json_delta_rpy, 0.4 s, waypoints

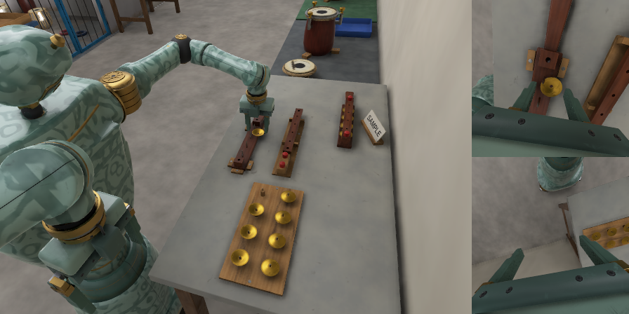R 410 -182 272, 0 0 -100, 0 100 0, 110. L 403 513 40, 0 1 -100, 100 8 0, 54. Base. Camera 706 -316 713, -32 66 -68, 92 37 -7

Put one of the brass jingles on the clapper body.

{"right": {"position": {"x": 0.2, "y": -0.1, "z": -0.1}}, "left": {"position": {"x": 0.5, "y": 0.3, "z": -10.3}}, "base": {"forward": 0.0, "left": 0.1, "turn_left": 0.0}}
